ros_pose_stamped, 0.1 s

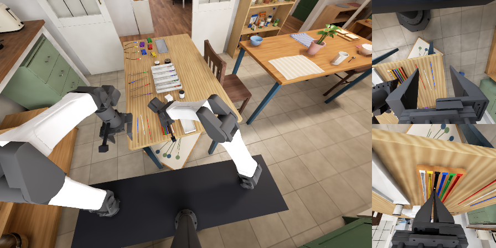R 449 34 26, 53 8 -85, -15 99 0, 2. L 312 236 161, 2 2 -100, -3 100 2, 75. Camera 22 -12 692, 52 -9 -85, -17 -99 0
right_pose: {position: {x: 0.4490, y: 0.0340, z: 0.0256}, orientation: {x: -0.072, y: 0.958, z: 0.023, w: 0.276}}
right_gripper: {position: 0.0016}
left_pose: {position: {x: 0.3118, y: 0.2363, z: 0.1614}, orientation: {x: -0.014, y: 1.000, z: 0.011, w: 0.011}}
left_gripper: {position: 0.0750}

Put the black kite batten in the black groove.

right_pose: {position: {x: 0.4490, y: 0.0340, z: 0.0256}, orientation: {x: -0.071, y: 0.958, z: 0.023, w: 0.275}}
right_gripper: {position: 0.0166}
left_pose: {position: {x: 0.3119, y: 0.2362, z: 0.1614}, orientation: {x: -0.013, y: 1.000, z: 0.011, w: 0.011}}
